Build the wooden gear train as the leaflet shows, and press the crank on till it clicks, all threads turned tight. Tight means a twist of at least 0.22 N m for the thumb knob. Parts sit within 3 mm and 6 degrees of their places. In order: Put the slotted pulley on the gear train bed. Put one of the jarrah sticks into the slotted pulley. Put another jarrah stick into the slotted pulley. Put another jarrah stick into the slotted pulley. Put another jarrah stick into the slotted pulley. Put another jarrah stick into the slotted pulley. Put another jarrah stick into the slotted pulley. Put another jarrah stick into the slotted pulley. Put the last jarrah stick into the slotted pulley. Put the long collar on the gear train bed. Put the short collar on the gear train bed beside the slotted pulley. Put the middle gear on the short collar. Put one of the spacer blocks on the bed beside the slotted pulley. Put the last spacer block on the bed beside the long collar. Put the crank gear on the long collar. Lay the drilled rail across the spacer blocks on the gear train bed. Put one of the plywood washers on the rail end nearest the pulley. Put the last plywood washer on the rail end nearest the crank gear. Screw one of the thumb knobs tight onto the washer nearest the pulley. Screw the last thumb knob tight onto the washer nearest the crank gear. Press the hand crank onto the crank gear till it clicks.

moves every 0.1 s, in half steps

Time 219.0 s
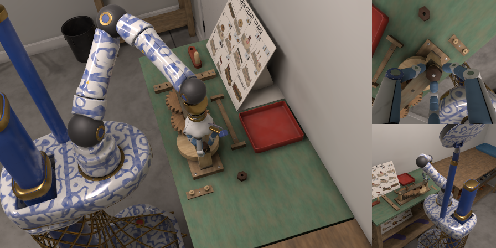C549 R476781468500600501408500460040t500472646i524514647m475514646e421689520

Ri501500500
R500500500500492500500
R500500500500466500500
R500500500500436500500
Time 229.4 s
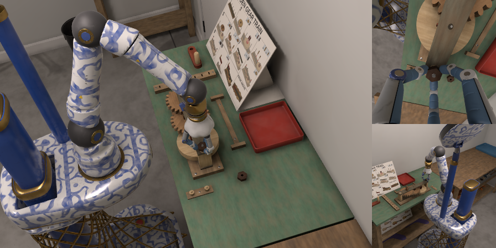C549 R476782468499600500600501492026t500479645i518511645m482510645e415668485

R500498500500620500500
R500498500500618500500
R500498500499618498500i483489490e504514545
R500498500499620498500
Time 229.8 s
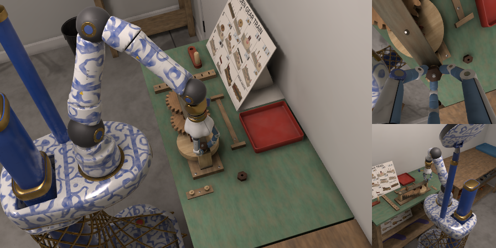C549 R476782468500600500558501419026t500479645i518510645m482510645e415671493

R500498500500620500500
R500498500500618500500e509528558
R500498500500618500500
R500498500500620500500
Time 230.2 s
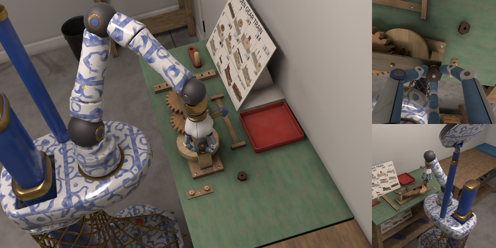C549 R476782468500600501476501403026t500479645i518510645m482510645e417677505

R500498500500618500500
R500498500500616500500t500513494i485490491m516491491e513548560
R500498500500600500500t500506498i493495497m508496497
R500498500500576500500t500499500i500500501m500500501
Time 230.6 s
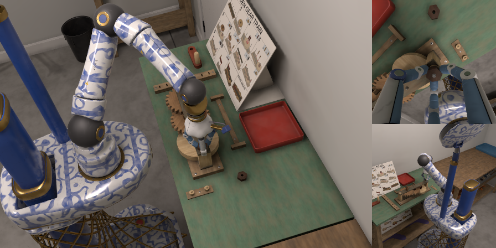C549 R476782468500600501419500442026t500479646i519511646m482511646e420686517

R500498500500546500500i501500500m499500500
Rt500498499i501501499m499500499
Rt500498500i501501499m498500499
Rt500497500i502502499m497501499
hold
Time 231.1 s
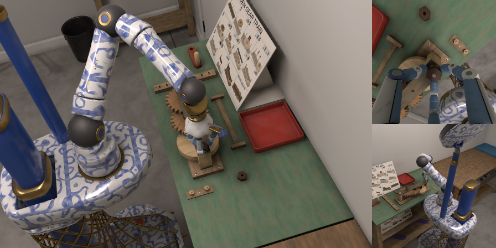C549 R476781468500600501409500459033t500475646i522512645m479512646e421688519

R500500500500478500500i502501500m497501500
R500500500500448500500t500498501i502501501m498501501
R499500498500418500500t500498501i502501501m498501501
R499498498500396500500
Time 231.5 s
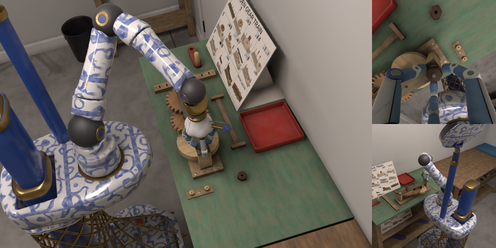C549 R476782468500600501427500431038t500473646i524513646m476513646e419684515

R500498500500386500500t500499500m499501500
R502498499500382500500t500499500i501501500e489462446
R502500499500382500500m499501500
R500500500500382500500
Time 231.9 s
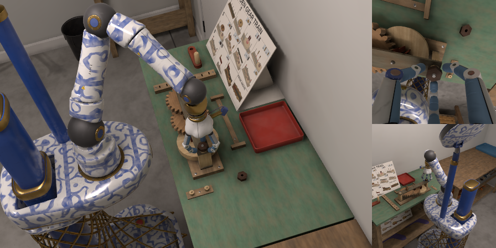C549 R476782468499600501503501400041t500472647i525514646m475514646e417675503

R500498500500382500500
R500498500500382500500
R500498500500380500500e492482453
R500500500500380500500
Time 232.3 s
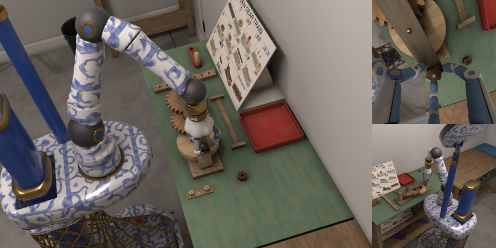C549 R476781468499600500571501430041t500471647i525514646m475515646e415670491

R500500500500382500500
R500500500500384500500
R500498500500382500500
R500498500500382500500e499494478
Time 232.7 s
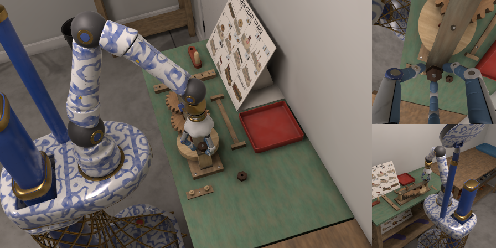C549 R476782468500600500600500508041t500471647i525514646m475515646e414668483

R500500500500380500500
R500500500500382500500
R500500500500382500500
R500500500500386500500t500501500
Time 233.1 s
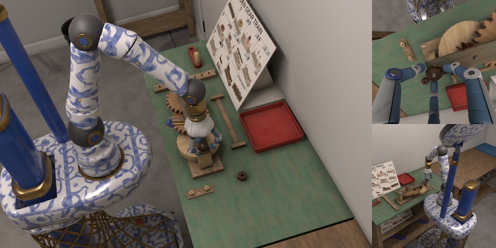C549 R476781468500600500550500587041t500471647i525514646m475515646e414667479

R500500500500400500500t500507500i495497500m505497500
R500498500500422500500t500511500i490495500m510494500
R500498500500454500500t500505500i490495500
Rt500501500i496498500m504498500
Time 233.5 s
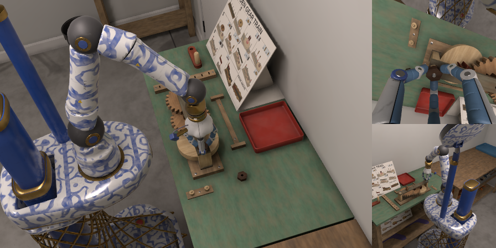C549 R476781468500600501495499600028t500478647i519512647m481511647e414667477

R500500500500518500500t500506498i496497498m505498498
R500502500500552500500t500513494i488492493m513493493e502504513
R500502500500582500500t500517492i482489489m518489489
R500500500500604500500t500516492i481489489m518488489
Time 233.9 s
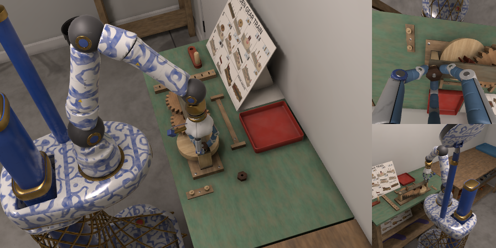C549 R476781468500600500526500596025t500479646i518510646m482511646e414667479

R500500500500616500500t500518491i479489488m519488488
R500500500500618500500
R500498500500618500500t500518492e502504523
R500498500500620500500i480488488
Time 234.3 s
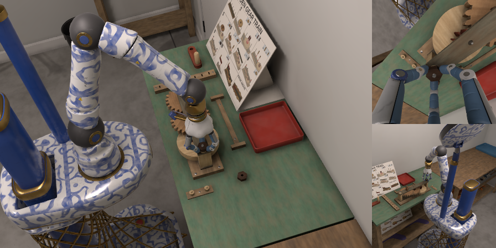C549 R476782468500600500590500544025t500480646i518511646m483510646e414668482

R500500500500620500500
R500498500500620500500e503508530
R500498500502618499500
R500498500500618500500e503514540
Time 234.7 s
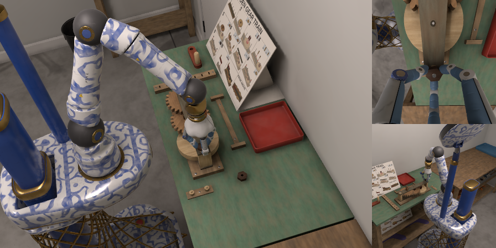C549 R476782468499600500592501460025t500480646i518511646m482510646e415669488

R500500500500620500500
R500500500500620500500
R500498500500618500500e508522554
R500498500500618500500
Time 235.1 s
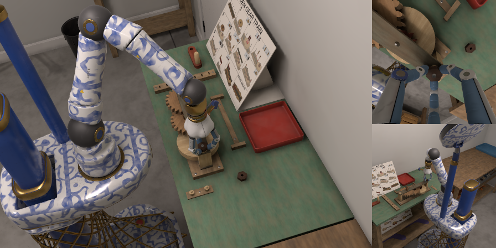C549 R476782468499600501539501408025t500480646i518511646m482511646e416673498

R500500500500618500500
R499500498500620500500
R500498500498618501500e512544566
R500500500498616501500t500515493i482489490m518488490
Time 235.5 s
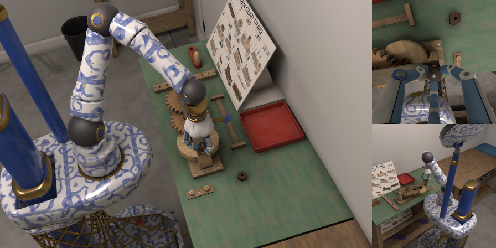C549 R476782468500600501446501416025t500480646i518511646m482511646e419680511

R500500500500598500500t500507497i491495496m508494496
R499500498500576500500t500499500i500499500m500499500
R499500498500546500500t500499500i501500500m499500500
R500500500498520501500t500499500i501501500m499501500
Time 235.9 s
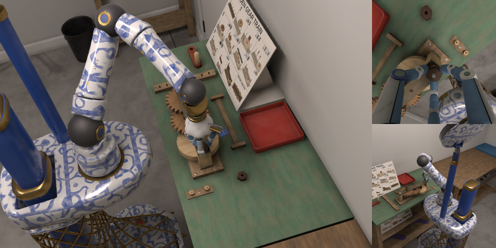C549 R476782468500600501409500458028t500478647i520511646m481511646e421687518

Rt500499500i501501500m498501500
Rt500497500i503502500m497502500
Rt500493500i506504500m494503500
Ri504503500m496502500
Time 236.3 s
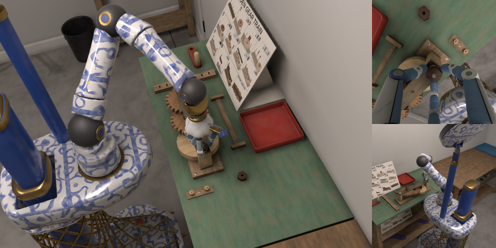C549 R476782468499600500408500460036t500474647i523513646m478513646e421688519

R500498500500488500500t500497500
R500498500500460500500
R500500500500430500500
R500500500502404499500e488464457
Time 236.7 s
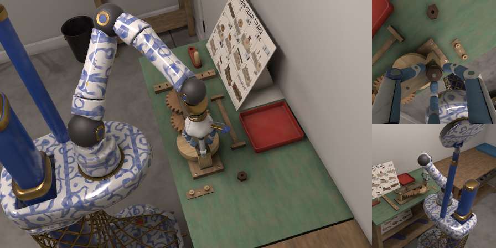C549 R476782468499600500418500443041t500471647i525515646m476514646e420684516

R500498500502388499500
R499498498500382500500
R499500498500382500500
R500500500500380500500
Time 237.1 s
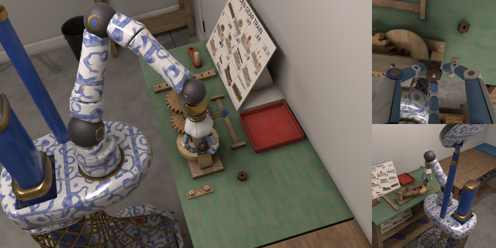C549 R476782468500600501484501401041t500471647i525515647m475514646e417676503

R500498500500380500500
R500498500500382500500e493478450
R500500500500382500500
R502500499500382500500
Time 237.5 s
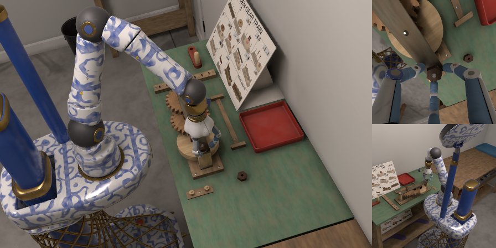C549 R476782468499600500573501431041t500471647i525515647m475514646e415671492

R500498500500382500500
R500498500500380500500
R500500500500380500500e498494474
R500500500500382500500
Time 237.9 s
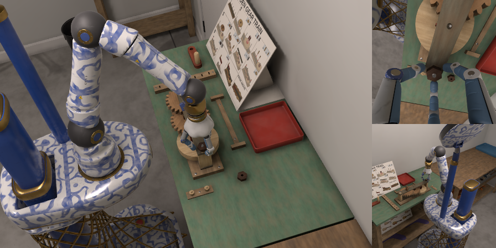C549 R476782468500600500599500511041t500471647i525515647m475514646e414668484

R501500502500382500500
R500500500500382500500
R500500500500382500500
R500498500500382500500
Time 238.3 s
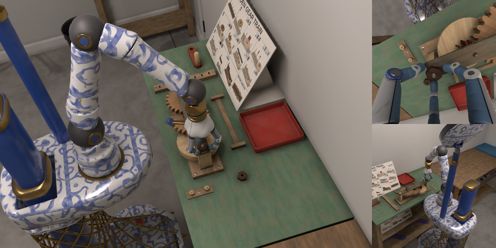C549 R476782468500600501556500583041t500471647i525515647m475514646e414667479

R500498500500382500500
R500500500500380500500
R500500500500380500500e501498494
R500500500500382500500
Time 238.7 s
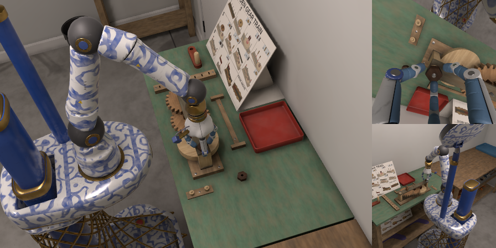C549 R476782468500600501473499596041t500471647i525515647m475514646e414667477

R500500500500394500500t500505500i497497500m503498500
R499500498500414500500t500511500i492495500m508495500
R500498500499440498500t500503499i498498499m502499499
R500498500499472498500t500507497i491495497m509495497
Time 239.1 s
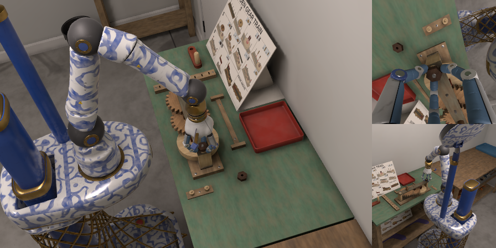C549 R476782468500600500421499562030t500478647i520512647m480512647e414667475

R500500500500492500500t500512494i485492492m515491492
Rt500513495i484491493m515491493
R500500500500512500500t500510496i487493494m513493494
R500500500500538500500m513492494
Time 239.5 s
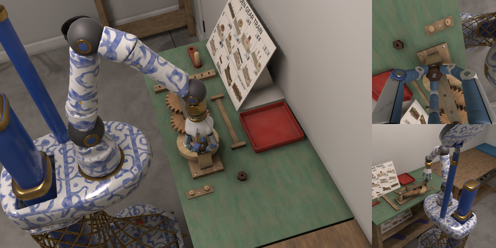C549 R476782468500600500421500561026t500479646i518511645m482511645e414667475

R500500500500566500500t500510495i487492493
R500500500500590500500t500511495i486492493m513492493
R500500500500606500500t500512495i484491492m515491492
R500500500500612500500t500514493i482490490m517489490
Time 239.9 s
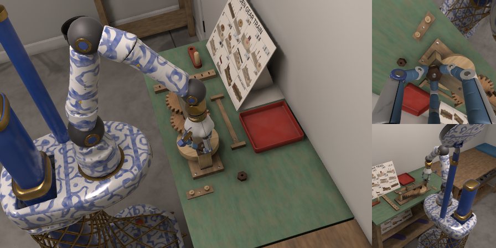C549 R476782468500600500469500595025t500479646i519510645m482511645e414667476

R500500500500612500500i481490490m518489490e500502517
R500500500500614500500
R498500501500614500500
R500500500500612500500
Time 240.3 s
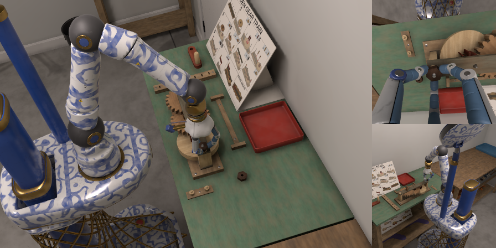C549 R476782468500600500548500588025t500479645i519510645m483511645e414667479

R498500501500612500500e501504522
R498500501500612500500m516487490
R498500501500602500500i479493489m515486490
R498500501500582500500
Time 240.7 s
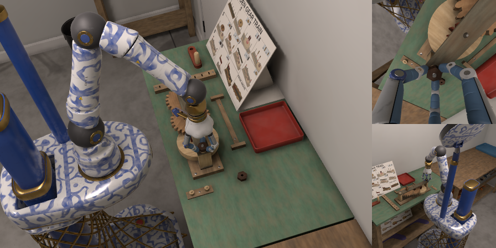C549 R476782468500600500596500529026t500479645i521507645m485513645e415668483

R500500503500556500500i477495490m513484491
R500500503502530499500
Ri476497489m511482491
hold
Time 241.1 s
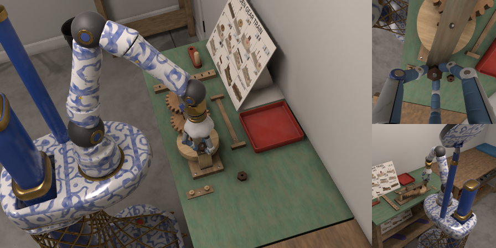C549 R476782468500600500600500504026t500479645i522507645m486514645e415668484

Ri475498489m510480491
Rt500509496i484499494m508491495
Rt500502499i497500499m501498499
Rt500499500i501500500m499500500
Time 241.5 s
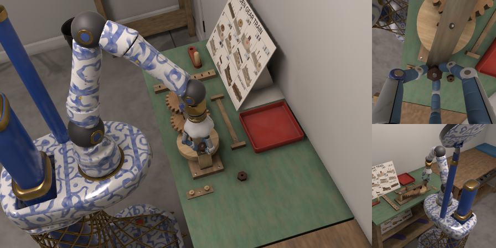C549 R476782468500600501600500503029t500478646i522507646m485515645e415668484

Rt500499500i501501500m499500500
Rt500499500i502501500m499500500
Rt500498500i502502500m498500500
Rt500495500i503504500m494501500
Rt500494500i502505501m491500501
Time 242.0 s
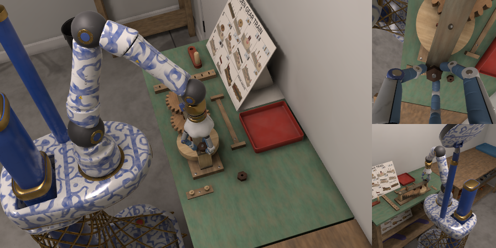C549 R476782468500600501600500503034t500475646i524508646m482516645e415668484

Rt500496500i501505501
Rm496499501
Ri500502500
hold
hold
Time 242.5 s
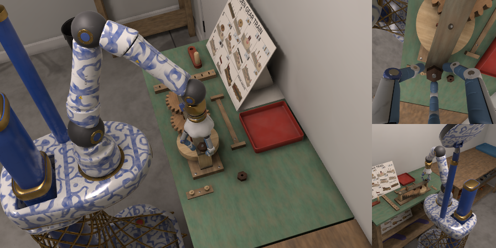C549 R476782468500600501600500503043t500470646i525514646m474515646e415668484

R502472499500498500500
R508452497500494500500t500501500
R530462487500478500500t500502500i496498499m504497499
R556490475498462501500t500501500i499500500m500499500
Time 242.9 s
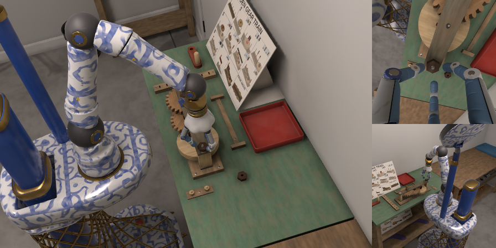C549 R478775467500600501599500510041t500471646i525514646m475515646e413667482

R580512467498446501500t500503500i495498499m505497499
R590524463500438500500t500500501i501501501m499501501e595544516
R588538461500436500500i502501501
R581552464502442499500
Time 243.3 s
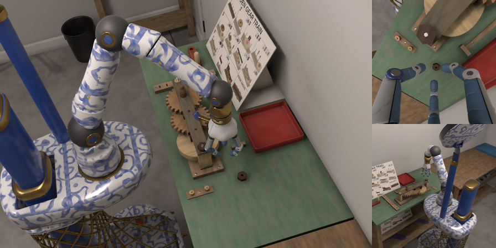C549 R496780460499600500587501550039t500472647i524514646m476514647e431676485

R562566473500456497500
R543576480500470497500m499500500
R523576490500484497500
R509572496500492497500
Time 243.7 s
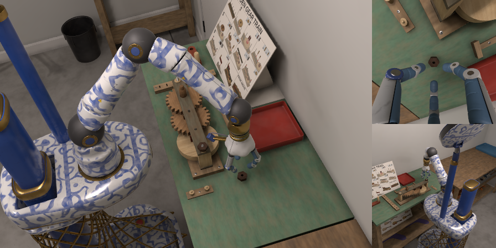C549 R505793456498600501573501568041t500471647i525514647m475514647e446686483

R502564499
R500552500
R500532500
hold
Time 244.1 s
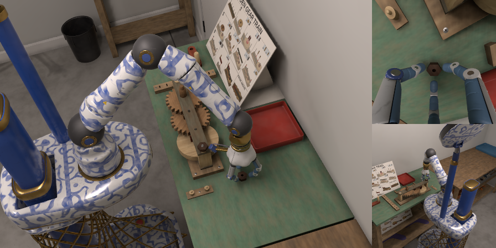C549 R506806455499600501572500570041t500471647i525514647m475514647e450690482

hold
hold
hold
R500514500e506510508
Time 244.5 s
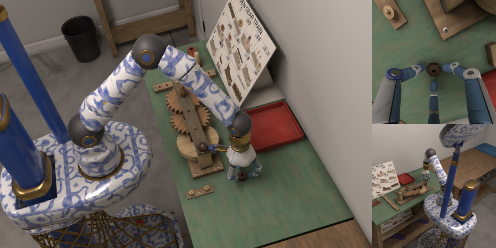C549 R506806455500600501572500570041t500471647i525514647m475514647e450690482

R500526500500498500500t500504500i497498500m503498500
R500522500t500509500i492496500m508496500
Rt500503499i496498499m504498499
Rt500511495i485492493m515492493
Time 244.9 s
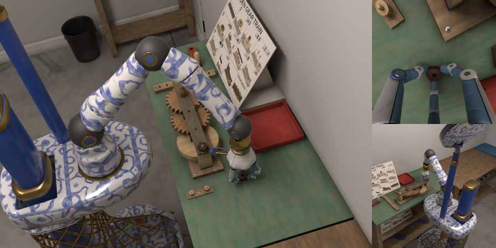C549 R506809455500600501571500570029t500477646i519511646m480511646e452692482

Rt500505500i496498500m504498500
Rt500501500i498499500m502499500
Rt500510496i486492493m514492493
Rt500520489i474484482m526484482
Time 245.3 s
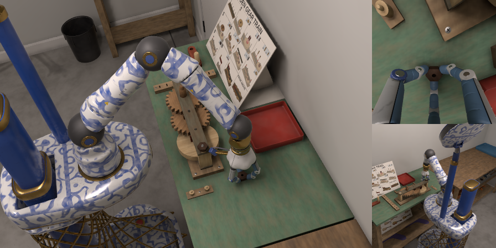C549 R506809455500600501571500570025t500479646i518510646m482510646e452692482

Rt500524486i470482478m530482478
Ri471483479m529483479
hold
hold
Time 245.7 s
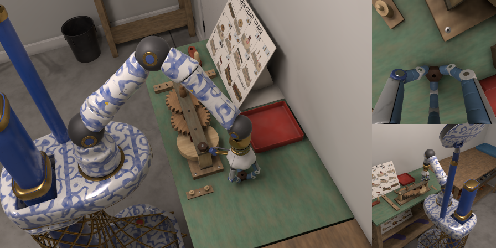C549 R506809455500600501571500570023t500480645i517510645m483510645e452692482

R494468509500494500500
R488440524500488500500
R471434552499474498500
R460446577500460500500
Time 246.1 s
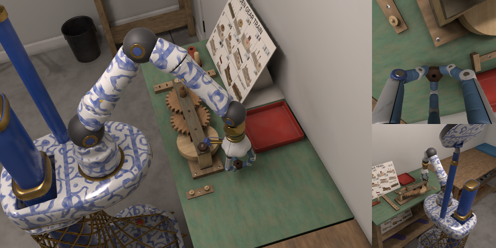C549 R502799463501600500561499579023t500480645i517510645m483510645e445686484

R451452592498450501500
R451454594498448501500
R450456597500448500500
R449456596501450502500e437466512
